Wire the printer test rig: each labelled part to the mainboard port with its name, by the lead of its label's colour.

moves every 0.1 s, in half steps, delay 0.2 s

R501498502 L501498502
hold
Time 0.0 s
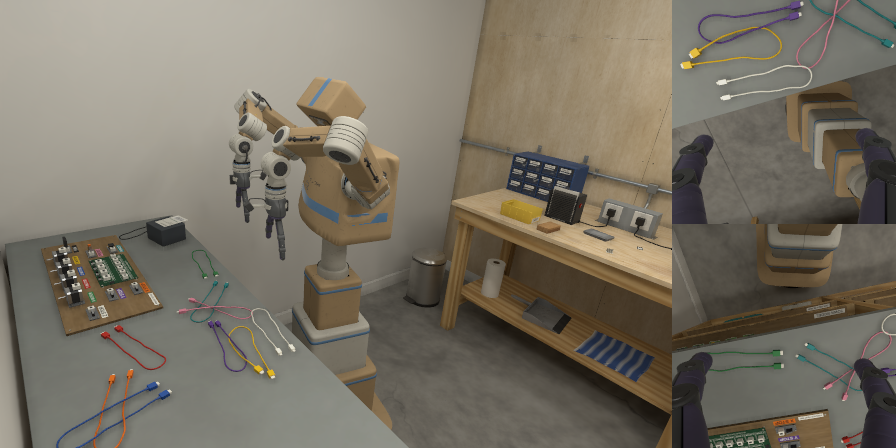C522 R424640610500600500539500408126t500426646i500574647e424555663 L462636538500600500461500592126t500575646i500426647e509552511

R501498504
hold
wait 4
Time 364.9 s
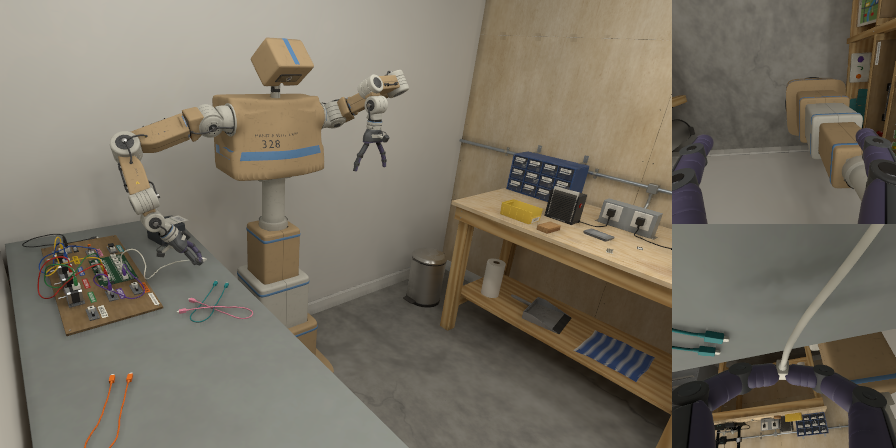C522 R385683598554578532460490591004t500488629i500509630e329581606 L539608671500600500419500441126t500575646i500426647e562533719

R439426439485486509500
R438426443487484509500t500515491i500476480
R437426445487482511500
R440430450487482511500
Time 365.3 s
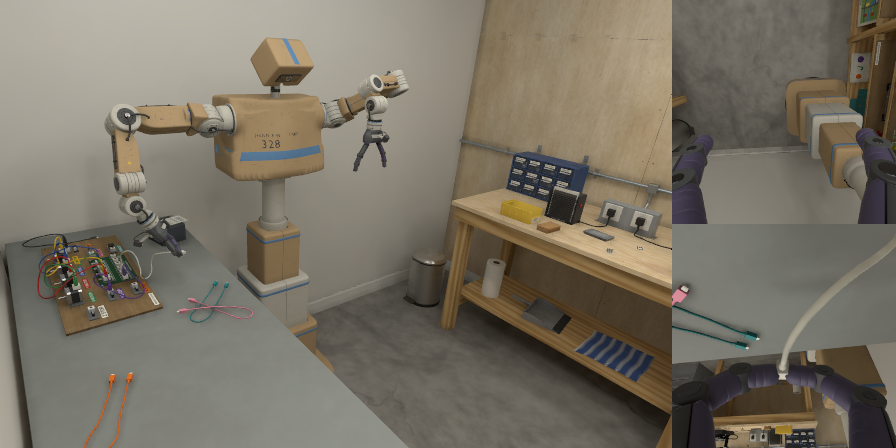C522 R372670584546584528452497588004t500488629i500509631e336559598 L539608670500600500419500441126t500575646i500426647e562533719

R452438461489484510500
R466446471492488508500
R478458482494492507500
R489472493
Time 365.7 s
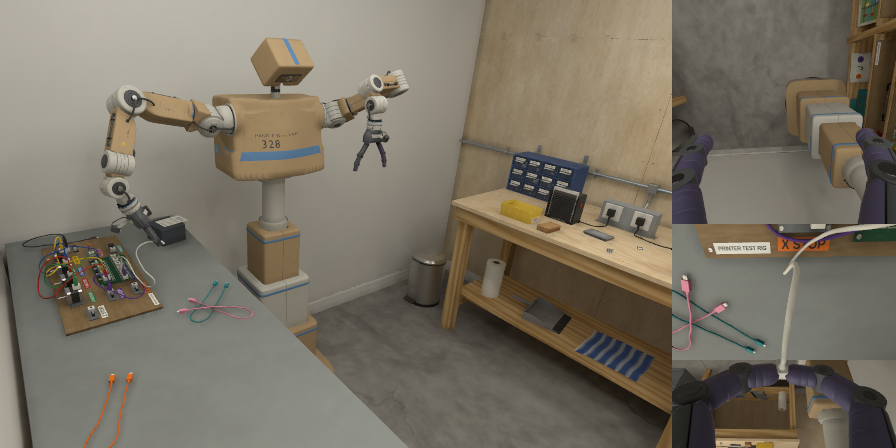C522 R360656574536589526442500581004t500488629i500509631e341547598 L539608671500600500419500441126t500575646i500426647e562533719

R496486501500498502500
hold
hold
hold
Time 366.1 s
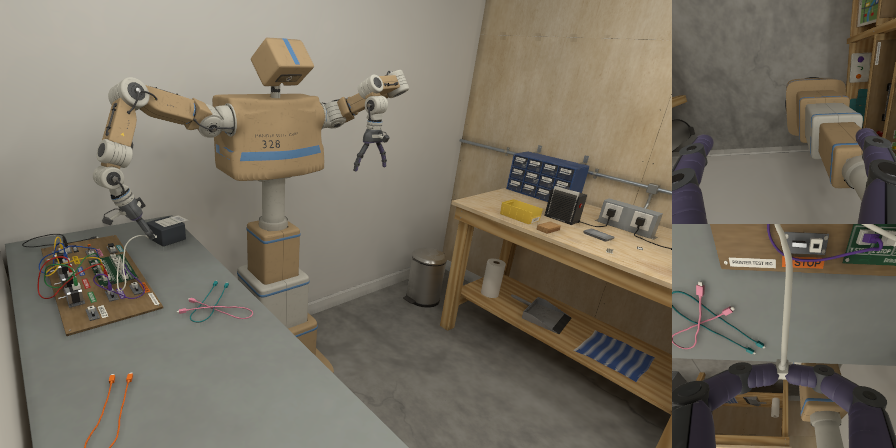C522 R358652572533591525440500580004t500488629i500509631e342545598 L539608671500600500419500441126t500575646i500426647e562533719

R501496504
hold
L501500504
Re507502498 L501504504e499508498
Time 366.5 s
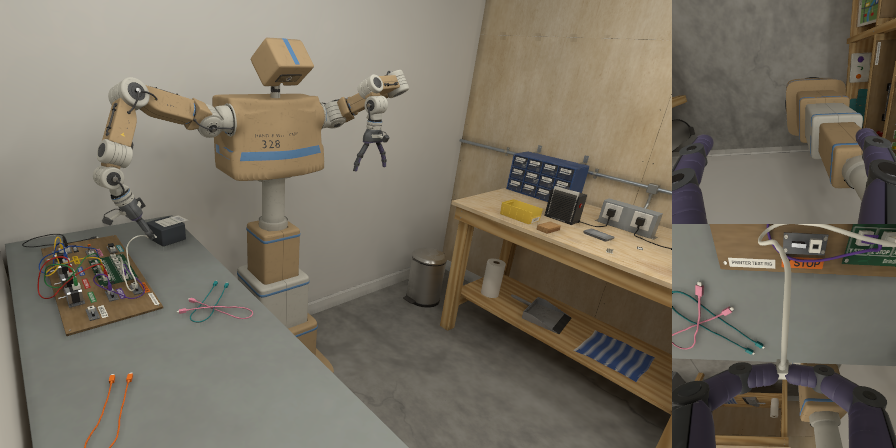C522 R358652572533591526440500580004t500488629i500509631e342545598 L539608671500600500419500441126t500575646i500426647e562533719

L501510504e499514498
R501494504e505506503 L499516504e499518496
Re503506505 L499520504e499522496
Rt500515491i500475479e505510505 L501526504e499528496
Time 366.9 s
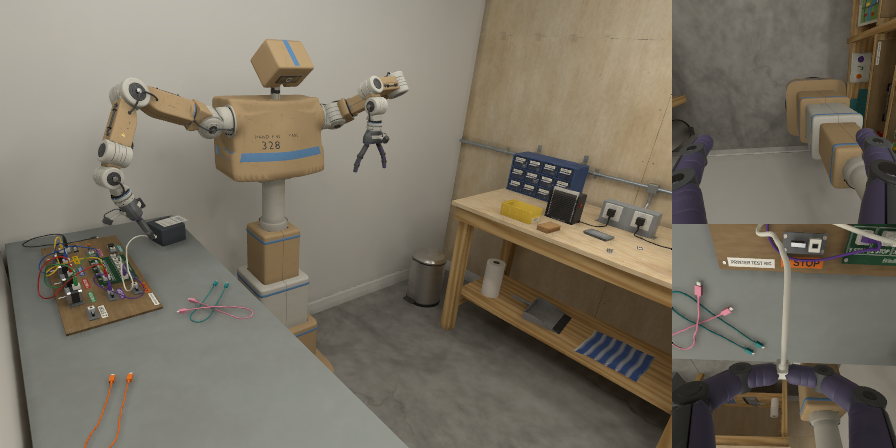C522 R358652572533591526440500580004t500488629i500509631e343545598 L539610671500600500419500441126t500575646i500426647e562535719

Re506512508 L501530504e499532498
Re506512508 L501532502e499536498
Re508514510 L499536504e499538496
Re508516510 L499538504e499542496
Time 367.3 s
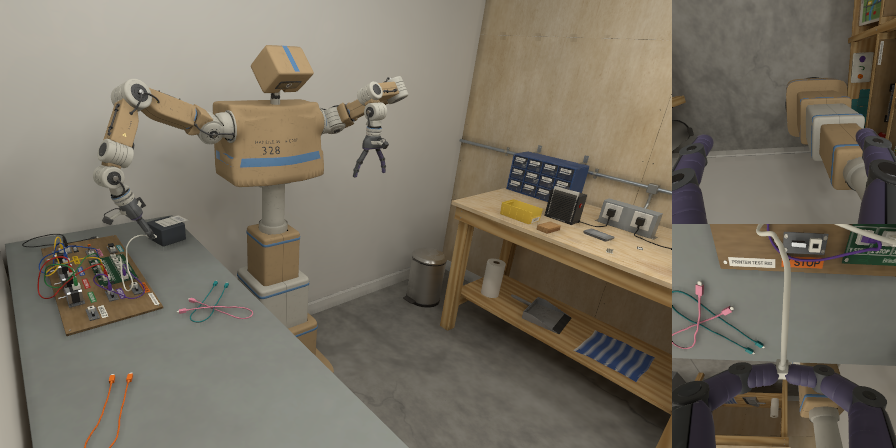C522 R358652572533591525440500580004t500488629i500509631e343547601 L539616671500600500419500441126t500575646i500426647e562542719

Re507518512 L501540504e500544498
Re510518511 L501542502e500544498
Re510518511 L501544502e501544496
Re510518511 L499544504e501544496
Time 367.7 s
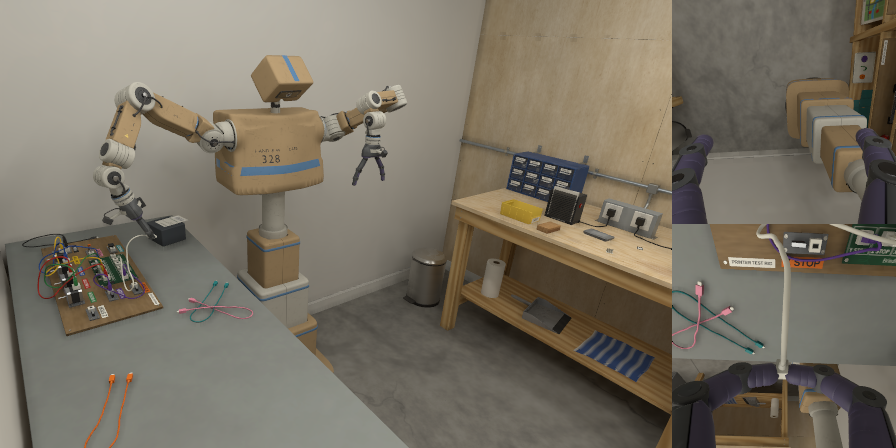C522 R358652572533591525440500580004t500488629i500509631e345550604 L539625671500600500419500441126t500575646i500426647e562551719

Re510520511 L499544504e501544496
Re512520511 L501542504e500544498
Re512522511 L501540504e500544498
Re512522511 L501536504e499540498
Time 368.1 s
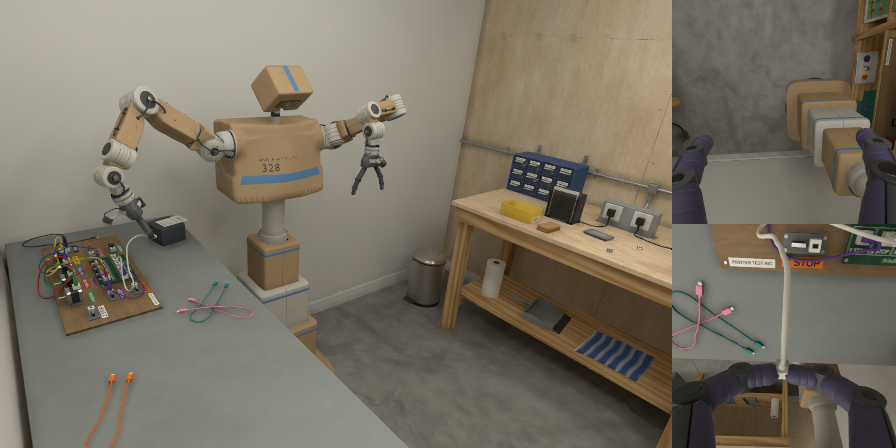C522 R358652572533591525440500580004t500488629i500509631e346553607 L539634670500600500419500441126t500575646i500426647e562560719

Re512524509 L499534504e499538498
Re511522507 L500532502e499536498
R500498502e509520504 L500528502e499532498
Re508516502 L501522502e500524498
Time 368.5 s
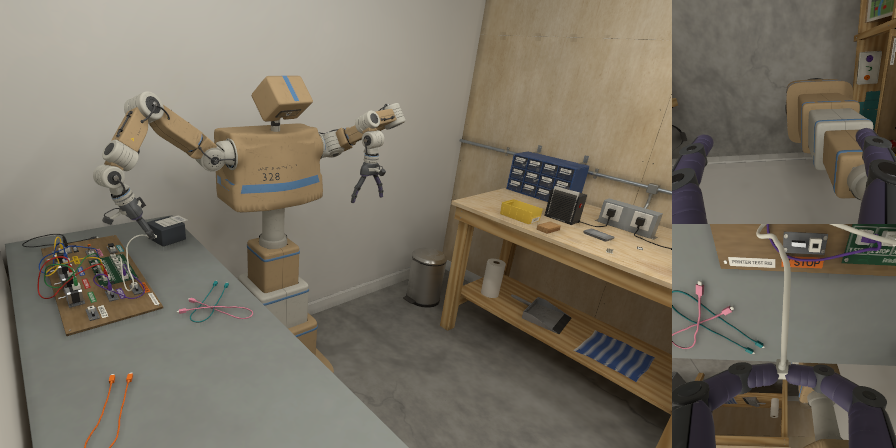C522 R358652572533591525440500580004t500488629i500509631e348558610 L539642671500600500419500441126t500575646i500426647e562568719

Re506512501 L501516504e500518498
R501498504 L501512504e500514498
L499508504e500510498
hold
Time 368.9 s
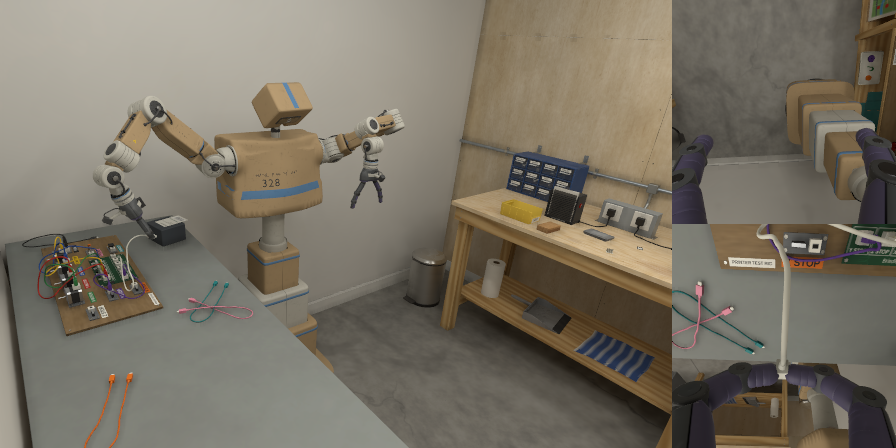C522 R358652572533591525440500580004t500488629i500509631e349560611 L539647671500600500419500441126t500575646i500426647e562572719

Rt500514492i500475478
hold
hold
R493500496496498499500
R485504486492494500500
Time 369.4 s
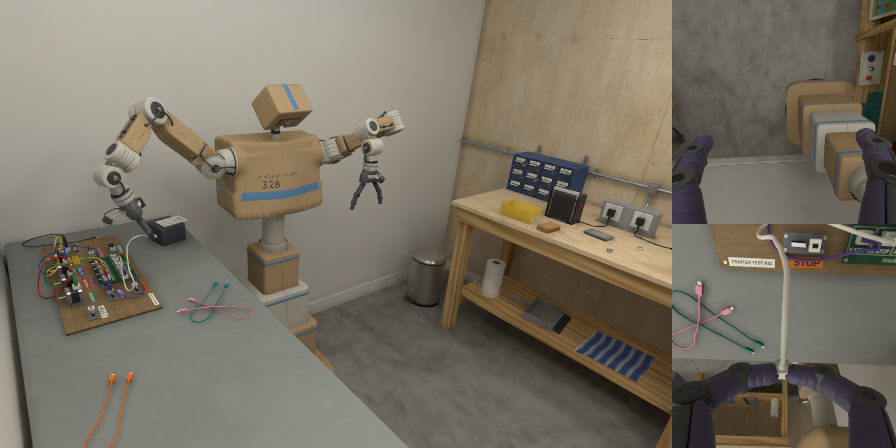C522 R358652572533591525440500580004t500488630i500509631e350560611 L539648671500600500419500441126t500575646i500426647e562573719

R468506471482486500500
R455508458473480502500
R439504446464472503500
R434498442459464508500
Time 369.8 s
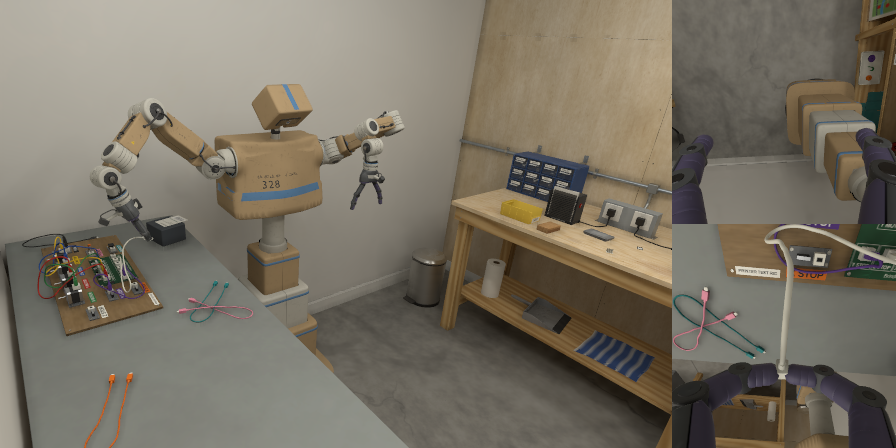C522 R353653567532593520434507575004t500488630i500509631e349562610 L539648671500600500419500441126t500575646i500426647e562573719

R430490441456460512500
R430484441455458514500
R433480444455458514500
R433478444455456516500
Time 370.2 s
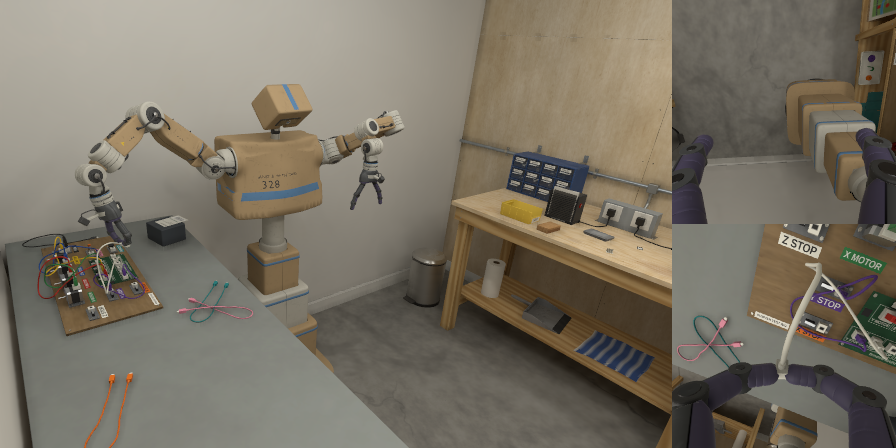C522 R339653554524597500417521551004t500488630i500509631e347564610 L539648671500600500419500441126t500575646i500426647e562573719

R435478447457456516500
R437478447454456518500
R440482450455458516500
R447488456457458516500
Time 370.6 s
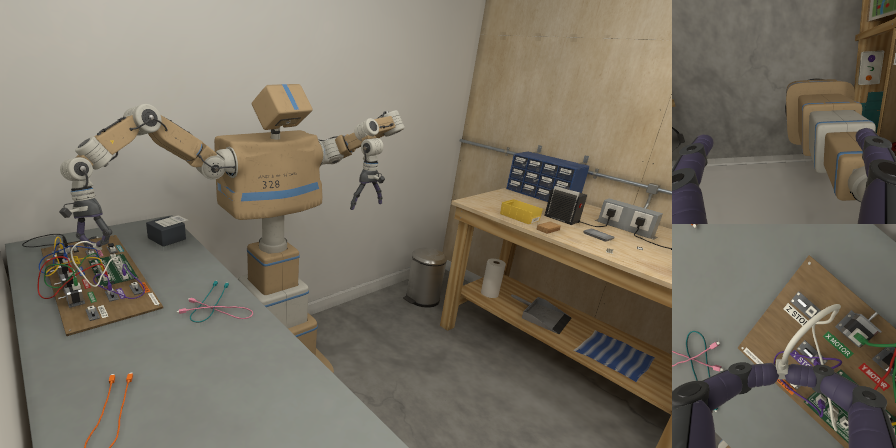C522 R325649541518595476404522515004t500488630i500509631e342567611 L539648671500600500419500441126t500575646i500426647e562573719

R464516470460458513500
R482548483461456509500
R505582497466456504500
R521602505468456502500
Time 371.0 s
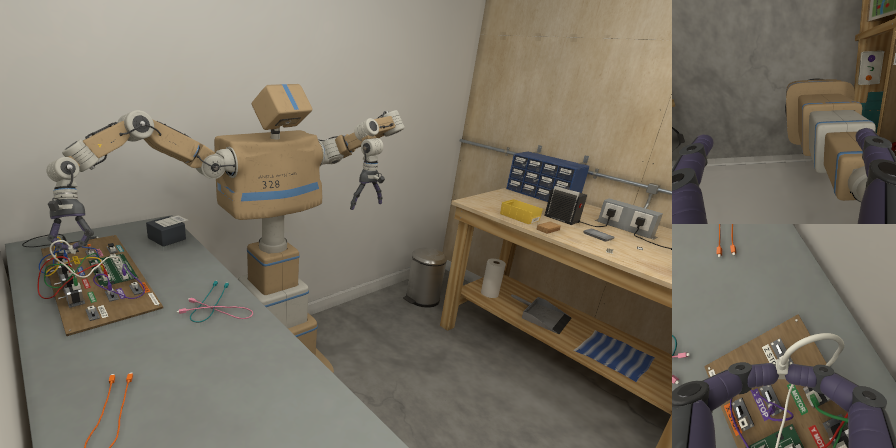C522 R316650532520587455403512479004t500488630i500509631e334575613 L539648671500600500419500441126t500575646i500426647e562573719

R530608512471462501500
R532606514475468500500
R524594510484480500500i500475477
R515576508492490500500
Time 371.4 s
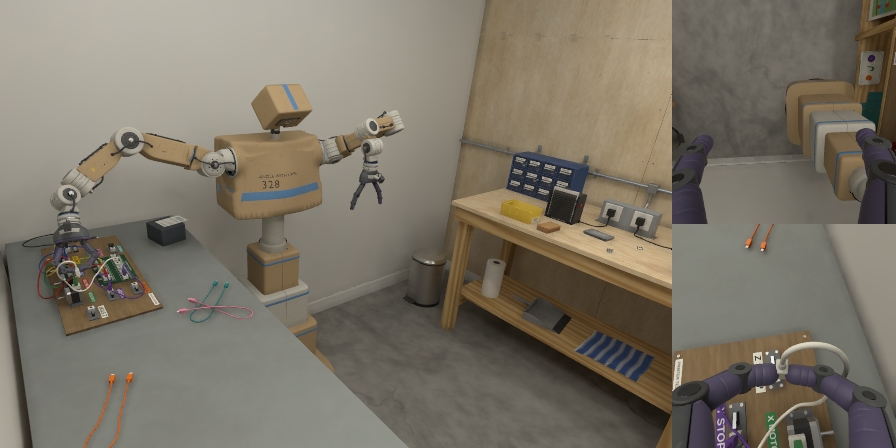C522 R320672532534576445413503450004t500488630i500509631e327591612 L539648671500600500419500441126t500575646i500426647e562573719

R507552506
R503534505
R501512502
R501502502500500500500
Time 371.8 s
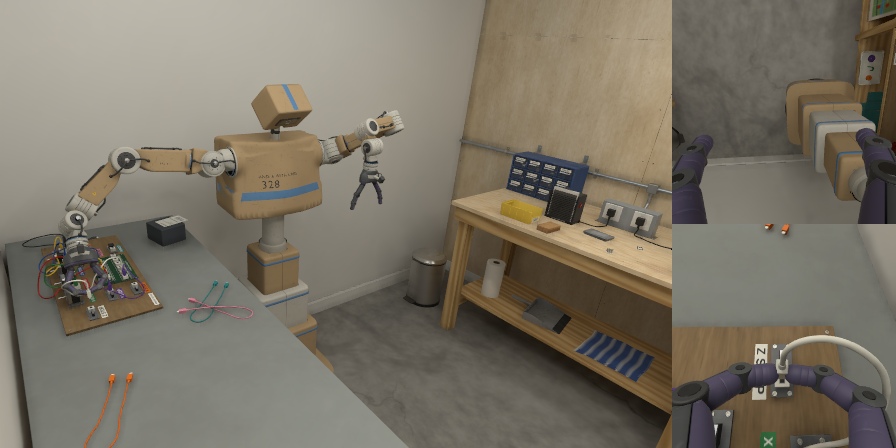C522 R323686533538573443417500444004t500488630i500509631e326602610 L539648671500600500419500441126t500575646i500426647e562573719

hold
hold
R499496504
hold
